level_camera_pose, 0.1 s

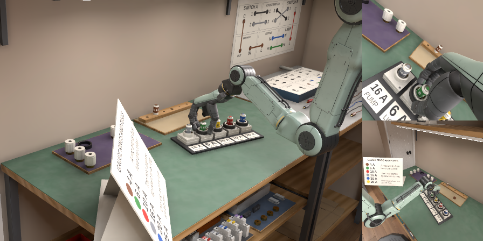R 134 673 1570, 0 100 0, -77 0 63, 39, tips 20 25 148, 32 83 149, 8 83 149, -14 51 67. Base. Camera 723, 3 38 92, 100 -8 0
R534668643500600500423500563039t500500500i500500500m500500500r500500500 B500500500

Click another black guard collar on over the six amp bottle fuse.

R534667643500600500422500563024t504549481i496476492m499477491
